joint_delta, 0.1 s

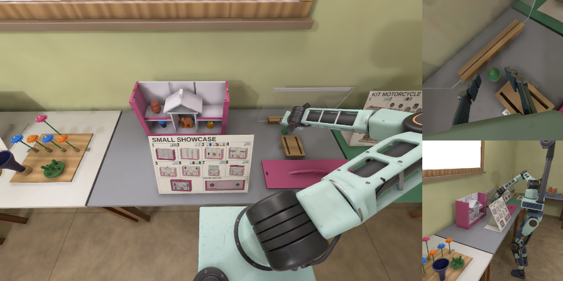R joints 69 76 53 106 47 -43 95, 575 -303 85, 50 -30 -81, -51 -86 1, 68. Torso joints 407. Base. Camera -9 134 811, 56 -1 -83, -1 -100 0

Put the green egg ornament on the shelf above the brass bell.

R491534494466483504493500 B500500500
